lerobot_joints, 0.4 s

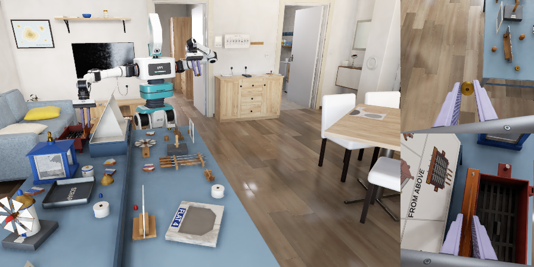R joints 86 72 -90 51 -88 66 -1, 522 -685 131, 33 -12 -94, -34 -94 0, 19. L joints 110 45 -72 112 -88 101 60, 470 174 380, 45 -6 -89, -14 -99 0, 26. Torso joints 394. Base. Camera 2221 -906 640, -80 50 -34, 53 85 -1
{"right_j1.pos": 86.3, "right_j2.pos": 71.8, "right_j3.pos": -89.9, "right_j4.pos": 50.9, "right_j5.pos": -88.3, "right_j6.pos": 66.3, "right_j7.pos": -1.1, "right_grip.pos": 15, "left_j1.pos": 110.2, "left_j2.pos": 45.3, "left_j3.pos": -72.1, "left_j4.pos": 112.3, "left_j5.pos": -88.0, "left_j6.pos": 100.7, "left_j7.pos": 59.5, "left_grip.pos": 20, "t1.pos": 394.2, "forward.pos": 0.0, "left.pos": 0.0, "turn_left.pos": 0.0}

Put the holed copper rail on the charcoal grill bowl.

{"right_j1.pos": 87.6, "right_j2.pos": 72.5, "right_j3.pos": -89.6, "right_j4.pos": 52.2, "right_j5.pos": -89.2, "right_j6.pos": 67.8, "right_j7.pos": -0.5, "right_grip.pos": 17, "left_j1.pos": 110.2, "left_j2.pos": 45.3, "left_j3.pos": -72.0, "left_j4.pos": 112.4, "left_j5.pos": -88.0, "left_j6.pos": 100.7, "left_j7.pos": 59.5, "left_grip.pos": 0, "t1.pos": 394.2, "forward.pos": 0.0, "left.pos": 0.0, "turn_left.pos": 0.0}
